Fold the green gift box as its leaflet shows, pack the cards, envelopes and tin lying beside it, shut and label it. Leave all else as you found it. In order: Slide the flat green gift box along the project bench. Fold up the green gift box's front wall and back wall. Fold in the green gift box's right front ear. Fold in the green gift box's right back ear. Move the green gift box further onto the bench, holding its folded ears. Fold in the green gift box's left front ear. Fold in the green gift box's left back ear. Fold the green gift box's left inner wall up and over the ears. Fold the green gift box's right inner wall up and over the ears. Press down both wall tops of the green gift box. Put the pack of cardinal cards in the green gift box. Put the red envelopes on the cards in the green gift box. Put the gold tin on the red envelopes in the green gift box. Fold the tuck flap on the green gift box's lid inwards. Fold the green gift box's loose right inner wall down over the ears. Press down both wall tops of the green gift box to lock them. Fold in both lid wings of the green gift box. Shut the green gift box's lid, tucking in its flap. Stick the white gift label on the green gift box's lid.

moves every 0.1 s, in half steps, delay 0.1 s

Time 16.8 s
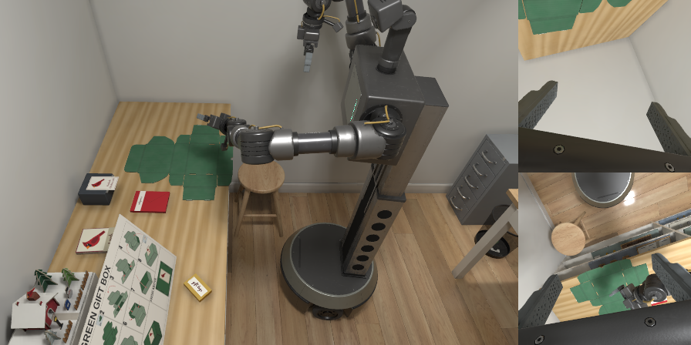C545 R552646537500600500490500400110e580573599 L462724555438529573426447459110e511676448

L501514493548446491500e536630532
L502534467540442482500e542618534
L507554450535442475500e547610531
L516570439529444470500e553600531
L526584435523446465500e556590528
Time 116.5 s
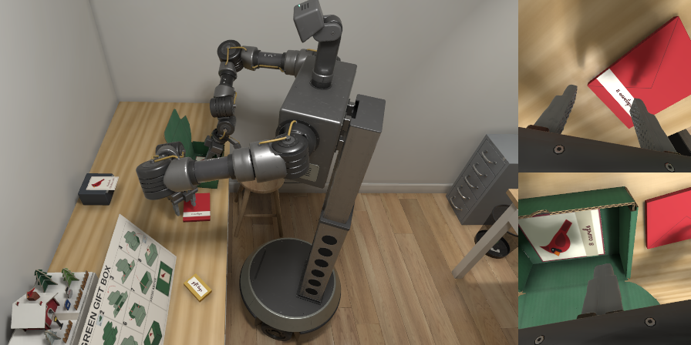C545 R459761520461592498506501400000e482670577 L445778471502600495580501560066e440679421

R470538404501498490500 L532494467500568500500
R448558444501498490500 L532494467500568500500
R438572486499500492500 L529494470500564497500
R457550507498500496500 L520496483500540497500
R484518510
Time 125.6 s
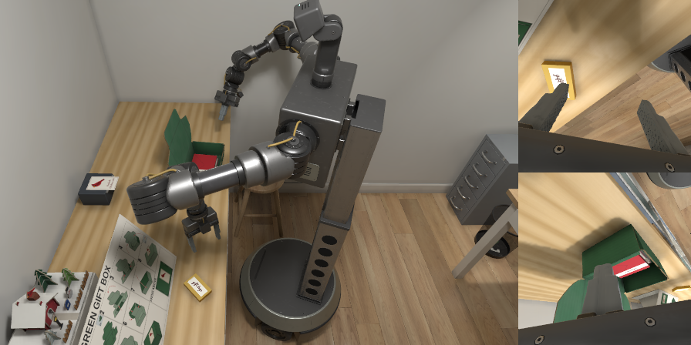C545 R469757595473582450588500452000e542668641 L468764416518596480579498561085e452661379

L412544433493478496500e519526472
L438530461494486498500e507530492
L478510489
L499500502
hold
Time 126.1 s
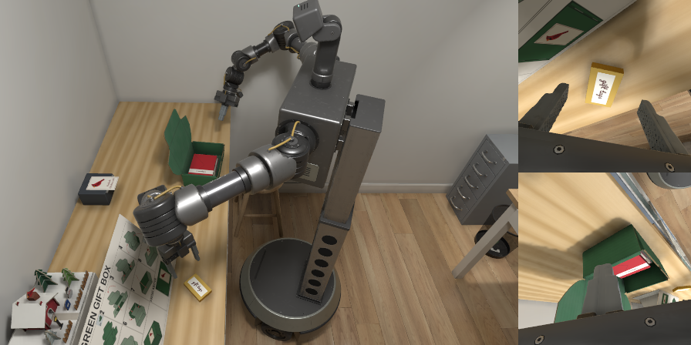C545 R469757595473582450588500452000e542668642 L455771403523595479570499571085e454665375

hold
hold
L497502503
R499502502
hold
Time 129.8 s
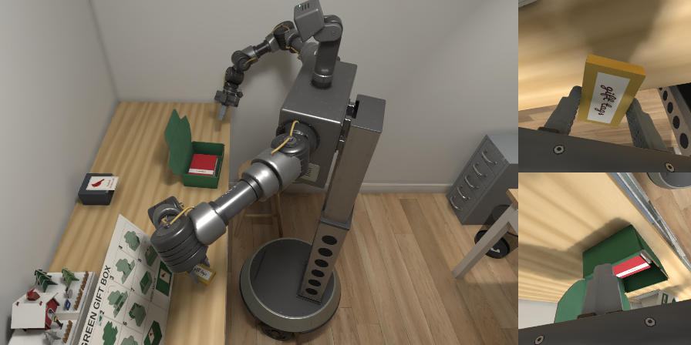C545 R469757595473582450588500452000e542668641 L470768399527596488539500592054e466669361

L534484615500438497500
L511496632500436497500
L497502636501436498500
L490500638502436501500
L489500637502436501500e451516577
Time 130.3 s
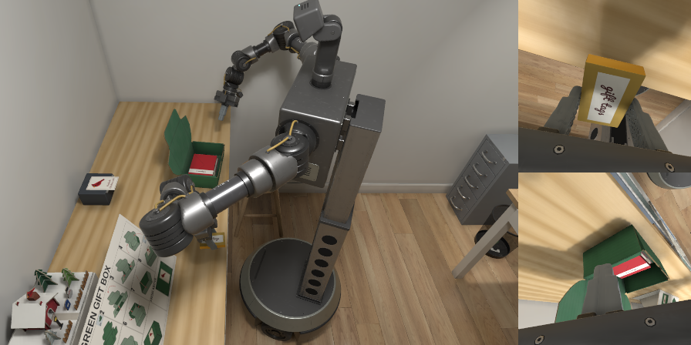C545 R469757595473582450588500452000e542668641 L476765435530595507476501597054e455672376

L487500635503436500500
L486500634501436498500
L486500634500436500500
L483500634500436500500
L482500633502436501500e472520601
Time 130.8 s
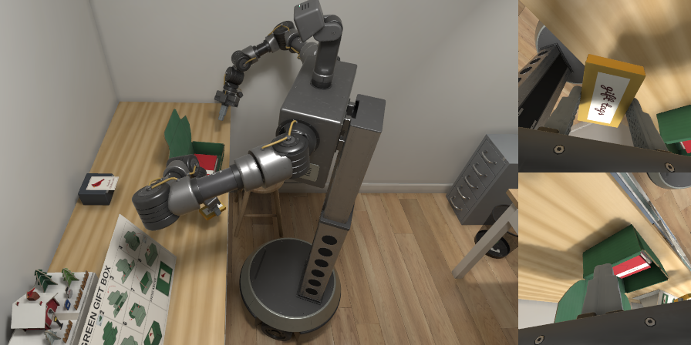C545 R469757595473582450588500452000e542668641 L472765471521595522426501567054e444678400

L480500632502436501500e477516608
L468498627500436500500
L454498622500436500500
L449500610502444501500
L453500592502462501500
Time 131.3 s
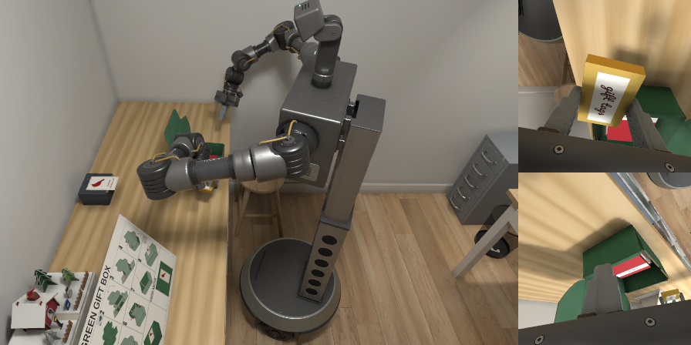C545 R469757595473582450588500452000e542668641 L463765502507595530402501520054e440681423

L464500580502480501500
L478500574502492501500
L488502572e507494570
L490502571
L490500571
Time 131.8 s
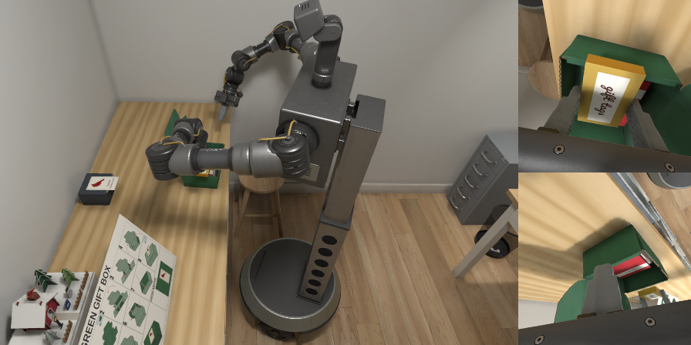C545 R469757595473582450588500452000e542668641 L456766525502595531400500506054e442681447

L490500571
L490502571
L490502571
L492502554
L496500526
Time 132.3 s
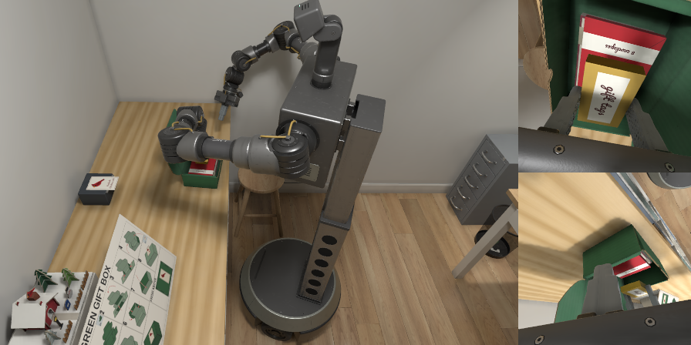C545 R469757595473582450588500452000e542668641 L453766543502595531400500506054e447682462

hold
hold
hold
hold
hold
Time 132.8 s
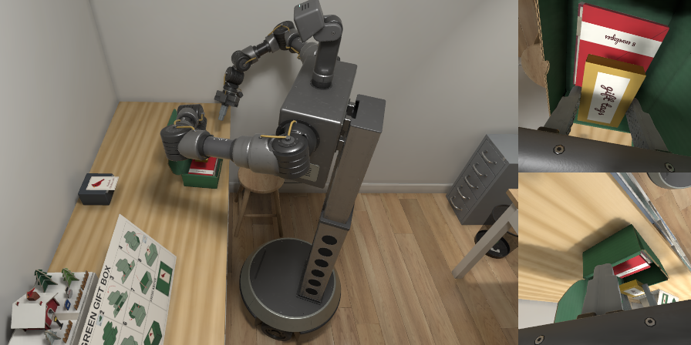C545 R469757595473582450588500452000e542668641 L453766544502595531400500506054e448682465

hold
hold
hold
L503508500
L504520501
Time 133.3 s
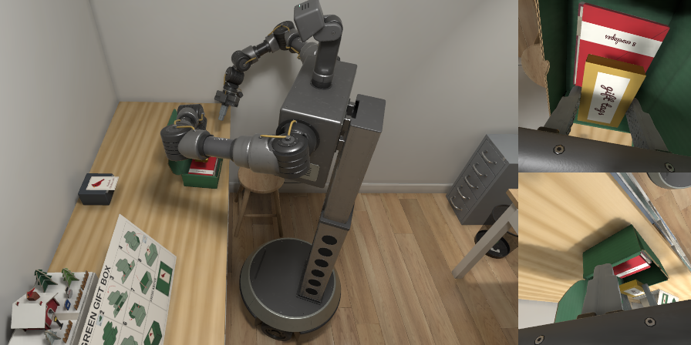C545 R469757595473582450588500452000e542668641 L453767544502595531400500506054e448682465

L502540501
L500556500
L501556498500500500500
L501546498e512522508
L500532500
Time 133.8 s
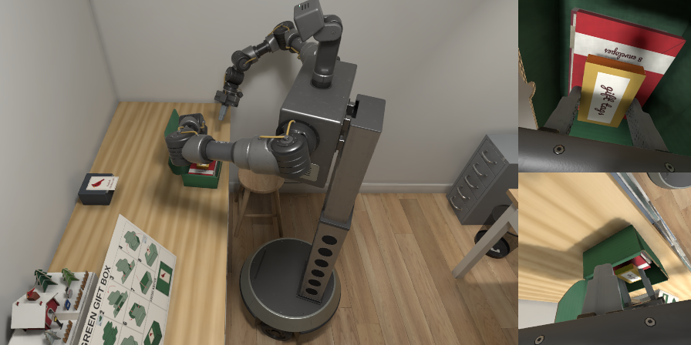C545 R469757595473582450588500452000e542668641 L454779545502595531400500506054e451689466

L500520500
hold
L500502500500500500514
hold
hold
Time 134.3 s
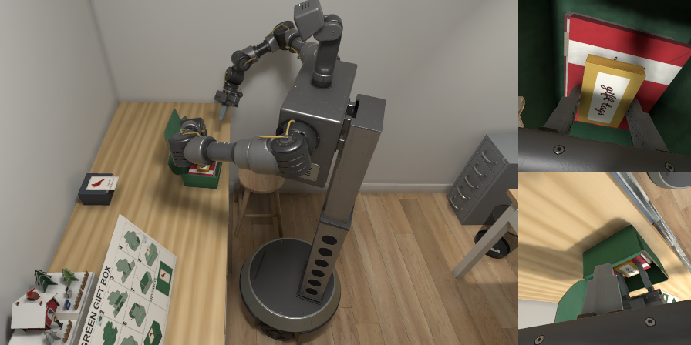C545 R469757595473582450588500452000e542668641 L454783545502595531400500506054e452691467

hold
hold
hold
L498496499
L500478500
L500458500
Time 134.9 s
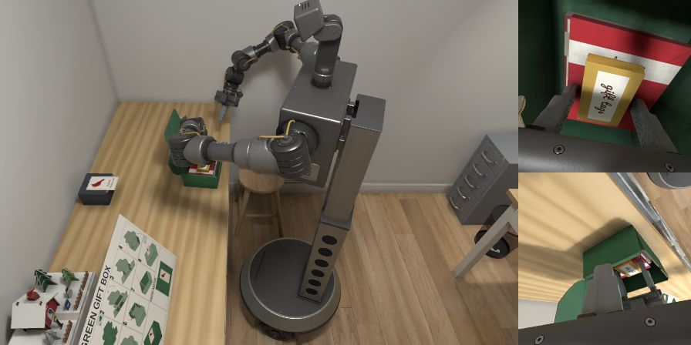C545 R469757595473582450588500452000e542668641 L454781545502595531400500506068e451690467

L500450500
L501452498
L501454498
L500458500
L500474500
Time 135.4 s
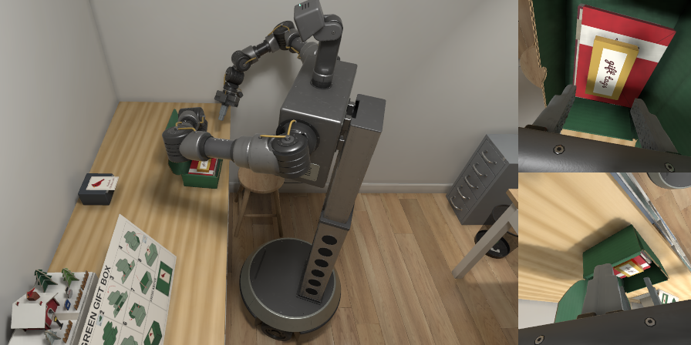C545 R469757595473582450588500452000e542668641 L454768545502595531400500506068e448683465

L500490500
hold
L500500500
hold
Le501510496
Le505530494
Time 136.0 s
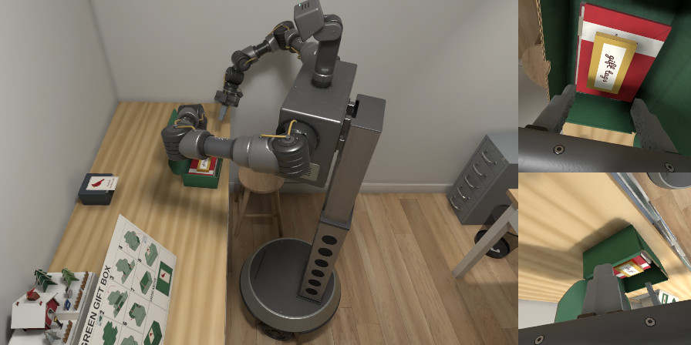C545 R469757595473582450588500452000e542668641 L454767545502595531400500506068e448683465

Le509540492
Le511540494
Le510530498
hold
hold
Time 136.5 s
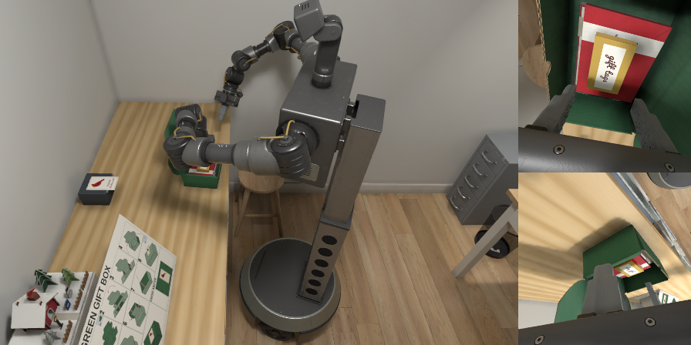C545 R469757595473582450588500452000e542668641 L454767545502595531400500506068e450691464

hold
Le504512498
Le513532498
Le518544497
Le521546500
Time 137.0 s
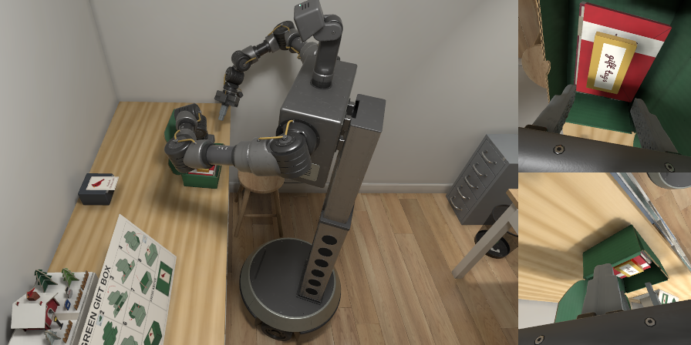C545 R469757595473582450588500452000e542668641 L454767545502595531400500506068e451694463

Le524544503
Le526542507
Le527540508
Le522530509
hold
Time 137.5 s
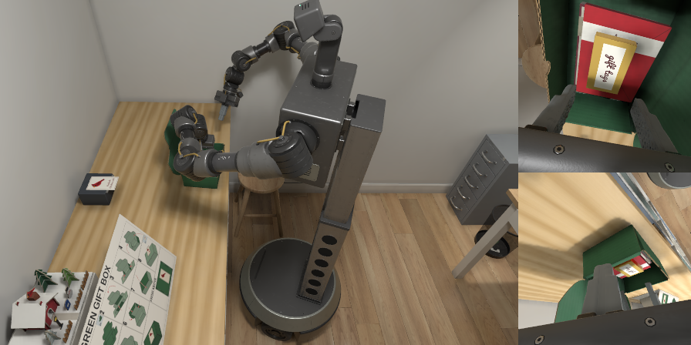C545 R469757595473582450588500452000e542668641 L454767545502595531400500506068e459707465

hold
hold
B496500506
B488500518
B480499530
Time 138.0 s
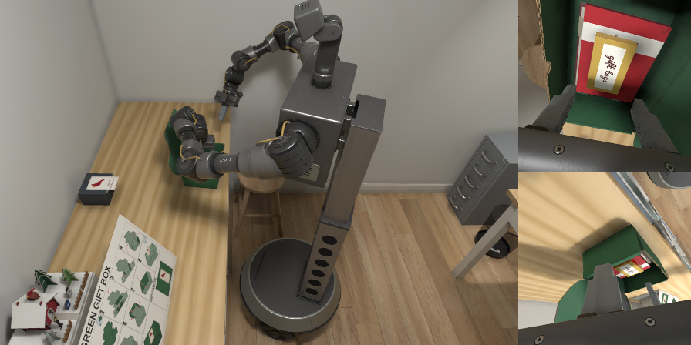C545 R468758594473582449588500453000e541668640 L454767543502595531400500505068e462708462

L502496494 B480499531
B488500518
L500500500
hold
hold
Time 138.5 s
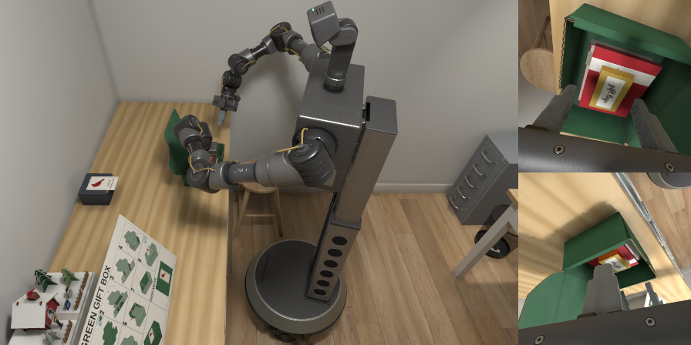C545 R468757584476582448591500459000e537668637 L457766532499595531400500498068e469708453

hold
hold
hold
hold
hold
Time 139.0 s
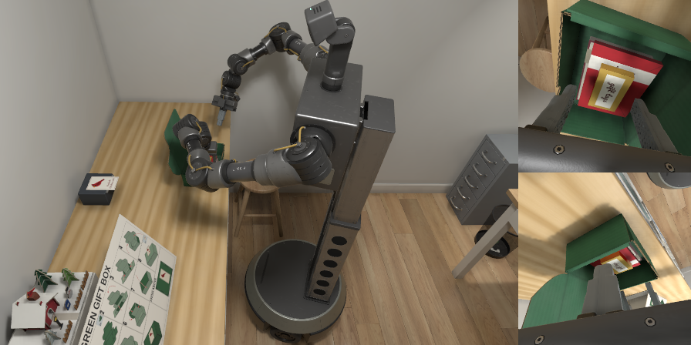C545 R468757584476582448591500459000e537668637 L457767533499595531400500498068e469708454

hold
R477510466479510511500 L505450483511500496497e472476459
R454518431462520522500 L512398462521500492494e445450420
R447520418455522527500 L507380450523500489500e438428400
R449518428456522525500 L498386448525500487500e444416394
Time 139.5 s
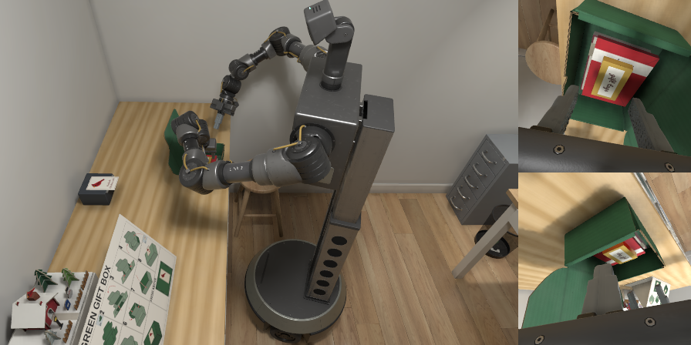C545 R461760576464569437587500451000e538680635 L458753528502592540400503498062e460699440

R469512457471514517500 L480390447525502487500e452404385
R489504485488506508500 L465396443523502486495e467416389
L448400438525502487500e486442395
L435410438525500487500
L422420440525500487500
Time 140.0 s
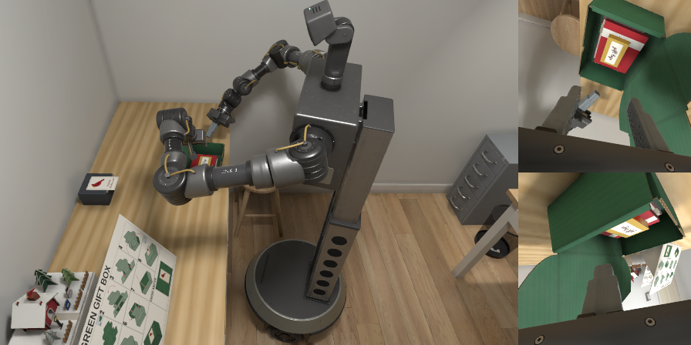C545 R456762568452553430583500444000e539687633 L451728515511581557401513500057e453682417

L415432449525500487500
L404458479526500488500
L402488515525500490497
L414524552525500490497
L435548574522500490497
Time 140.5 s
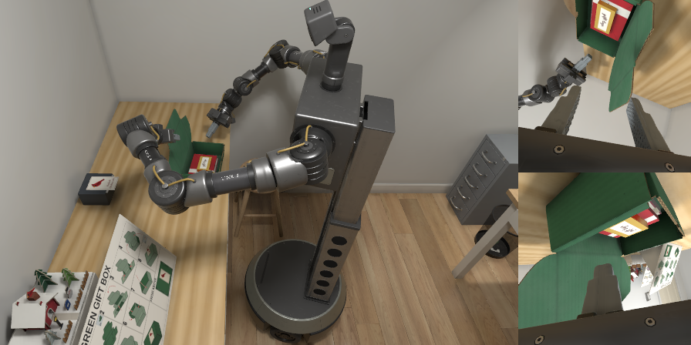C545 R456762568452553430583500444000e539687633 L427714506519564574403524505057e453677409

L465542555
L490516520503498500500
hold
hold
hold
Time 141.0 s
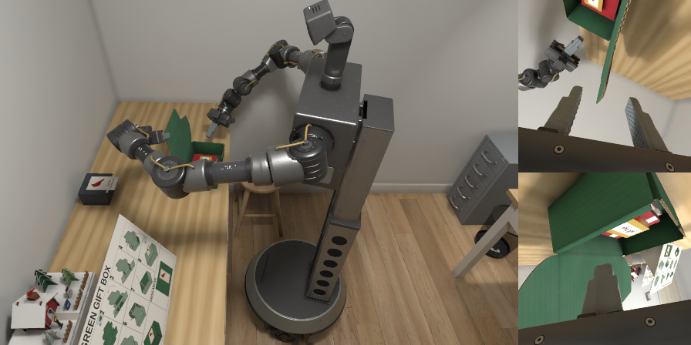C545 R456762568452553430583500444000e539687633 L418721517522555580404528507054e452679422

R499502502
L499502504
hold
hold
hold
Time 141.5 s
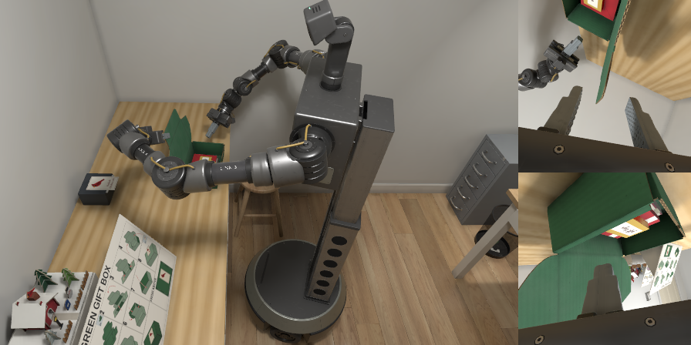C545 R456762568452553430583500444000e539687633 L418721517522555580404528507054e452679422

hold
hold
R502498501
hold
R501498498
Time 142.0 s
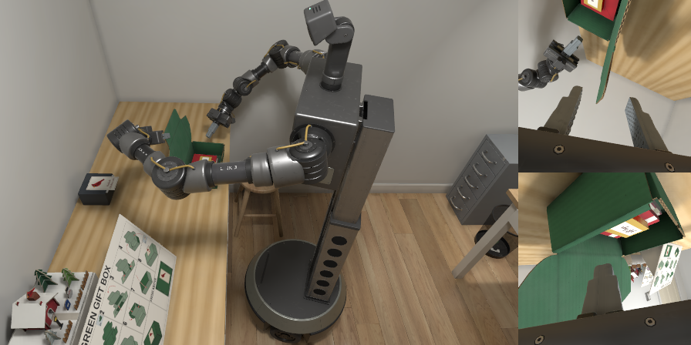C545 R456762568452553430583500444000e539687633 L418721517522555580404528507054e452679422

hold
hold
R498516499 L510520528
R498530499 L518538553502500501486
R498534499 L519540557
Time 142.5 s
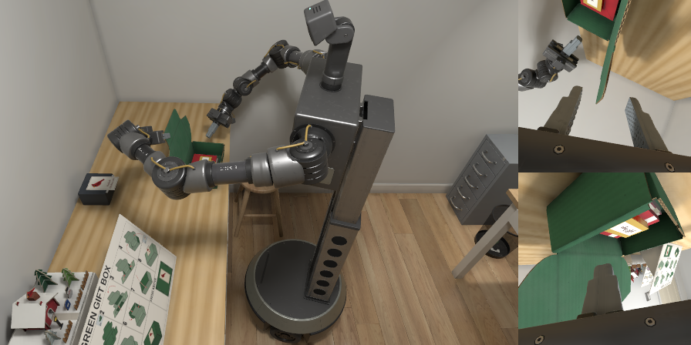C545 R456764567452553430583500444000e538689632 L419724520522555580404527507054e452682426

R500534500 L513532546500500500466
R498530499 L509522532
R498524499 L507514519500498500474
R501520498 L503506508
R503520500
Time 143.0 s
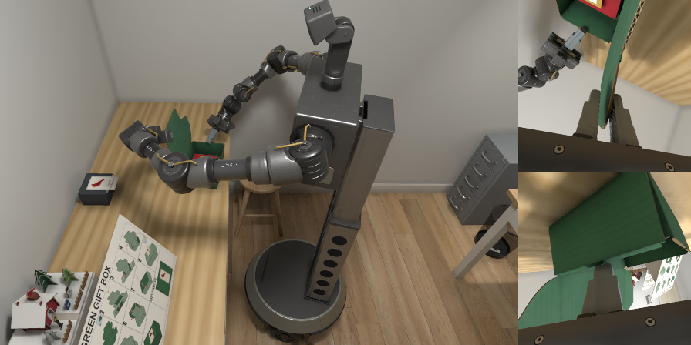C545 R455771567452552429583500444000e537693630 L422730530521555581404527506003e454685432

R503520500
hold
hold
R502514501503500497500
hold
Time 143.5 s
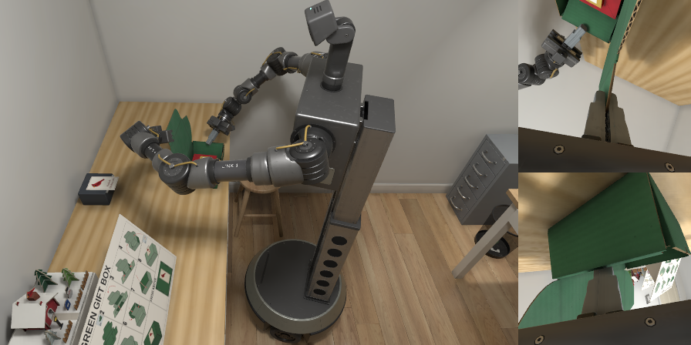C545 R455773567452552429583501444000e536694629 L422730530521555581404527506002e454685432

R502512504
hold
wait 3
L496502502
hold
hold
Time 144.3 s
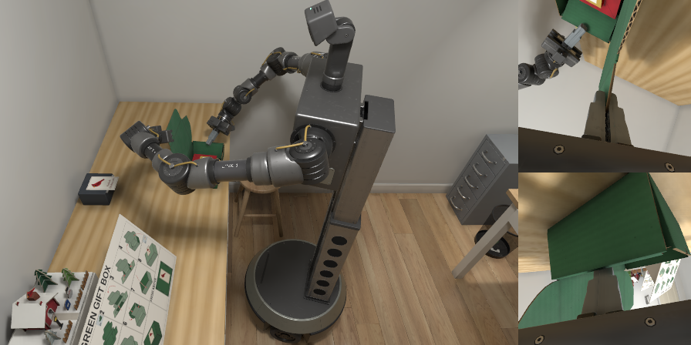C545 R455773567452552429583501444000e536694629 L422730530521555581404527506002e454685432

hold
L504500501502502515506
L509500502502502534500
L516502500503502554500
L520504499507502570500e514542424
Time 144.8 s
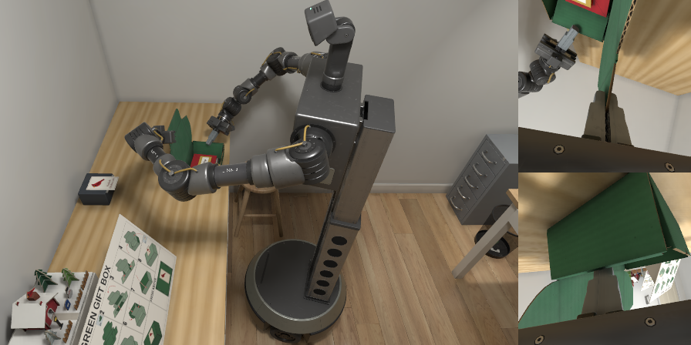C545 R455773567452552429583501444000e536694629 L424730530508558581400504507003e455690424

L521508500507502583500
L523512499507500589500
L521518500507500592500
L518522500507502592500
L516526500507502592500e554582475
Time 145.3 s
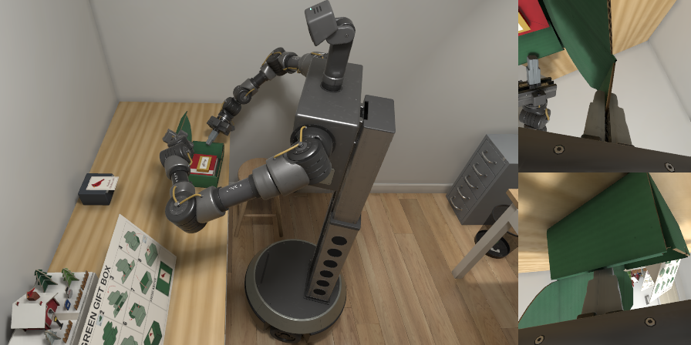C545 R455773567452552429583501444000e536694629 L430732529466540585429429505003e464706408

L511528502507500592500e557582489
L506532500506500593500
L500534500504498592500
L496534499506498590500
L493532499506498590500
